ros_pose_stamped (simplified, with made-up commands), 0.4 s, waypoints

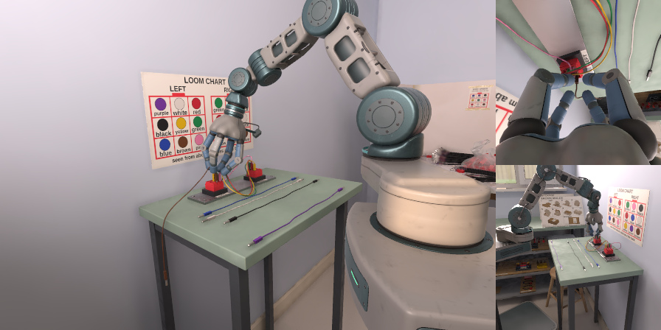R 506 -307 943, 31 17 -94, 6 98 20, 27, tips 0 -22 157, 24 0 158, 0 24 157, -24 0 157. Base. Camera 239 434 1120, 22 -95 -22, -98 -22 -4
pose: {position: {x: 0.5056, y: -0.3073, z: 0.9429}, orientation: {x: 0.046, y: 0.983, z: 0.094, w: 0.152}}
gripper: {position: 0.0269}
thumb: {thumb_x: 0.0000, thumb_y: -0.0224, thumb_z: 0.1569}
index: {index_x: 0.0237, index_y: 0.0000, index_z: 0.1578}
middle: {middle_x: 0.0000, middle_y: 0.0235, middle_z: 0.1574}
ring: {ring_x: -0.0241, ring_y: 0.0000, ring_z: 0.1570}
base: {forward: 0.0000, left: 0.0000, turn_left: 0.000}

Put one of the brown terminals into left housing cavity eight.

pose: {position: {x: 0.5047, y: -0.3121, z: 0.9726}, orientation: {x: 0.062, y: 0.982, z: 0.091, w: 0.153}}
gripper: {position: 0.0445}
thumb: {thumb_x: 0.0000, thumb_y: -0.0404, thumb_z: 0.1619}
index: {index_x: 0.0238, index_y: 0.0000, index_z: 0.1577}
middle: {middle_x: 0.0000, middle_y: 0.0239, middle_z: 0.1580}
ring: {ring_x: -0.0239, ring_y: 0.0000, ring_z: 0.1571}
base: {forward: 0.0000, left: 0.0000, turn_left: -0.002}
